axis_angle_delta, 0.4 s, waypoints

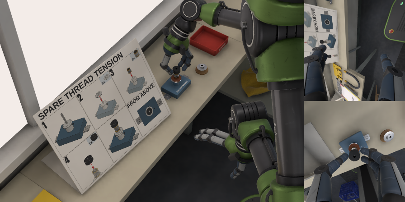R 551 -68 101, -2 -1 -100, -30 -95 2, 29, tips 0 -24 146, 12 23 146, -12 23 147. L 200 184 188, 57 0 -82, -82 0 -57, 126, tips 0 75 145, 12 -74 147, -12 -74 147. Base. Camera -194 878 1349, 44 -48 -76, -76 -65 -2

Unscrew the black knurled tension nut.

right position: 0.2 0.1 0.1; rotation: 0.02 -0.05 -1.00 28.1; gripper: 1.9; thumb: 0.0 0.3 0.0; index: 0.0 -0.7 0.0; middle: 0.0 -0.9 0.0
left position: 0.0 0.0 0.0; rotation: 0.13 -0.99 0.07 0.1
base: 0.0 0.0 0.0
